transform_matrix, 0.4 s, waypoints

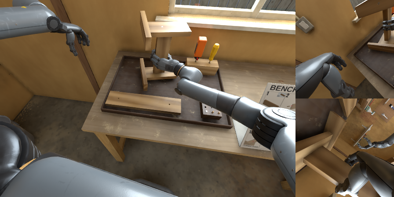R 743 130 1009, 91 41 -1, -41 91 4, 63, tips 17 8 124, 27 87 125, 6 88 124, -16 88 121. L 583 490 1093, 1 0 -100, -100 3 -1, 67, tips 17 -5 123, 27 -89 124, 6 -88 125, -16 -88 121. Base. Camera 124 22 1464, 57 17 -80, 29 -96 0
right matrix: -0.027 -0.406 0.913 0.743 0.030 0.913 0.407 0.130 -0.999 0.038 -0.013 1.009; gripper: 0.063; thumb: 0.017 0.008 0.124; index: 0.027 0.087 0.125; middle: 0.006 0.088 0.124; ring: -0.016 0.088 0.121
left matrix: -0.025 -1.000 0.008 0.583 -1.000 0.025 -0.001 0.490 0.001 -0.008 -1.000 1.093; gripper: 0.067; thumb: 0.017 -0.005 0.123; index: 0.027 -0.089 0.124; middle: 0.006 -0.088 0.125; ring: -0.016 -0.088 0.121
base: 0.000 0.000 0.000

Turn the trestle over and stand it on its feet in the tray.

right matrix: 0.059 -0.398 0.915 0.738 -0.204 0.893 0.401 0.140 -0.977 -0.211 -0.028 1.041; gripper: 0.048; thumb: 0.021 0.056 0.111; index: 0.025 0.058 0.121; middle: 0.006 0.072 0.122; ring: -0.015 0.080 0.121
left matrix: -0.025 -1.000 0.011 0.581 -1.000 0.025 -0.001 0.490 0.001 -0.011 -1.000 1.094; index: 0.027 -0.088 0.124; middle: 0.006 -0.088 0.124; ring: -0.017 -0.088 0.121
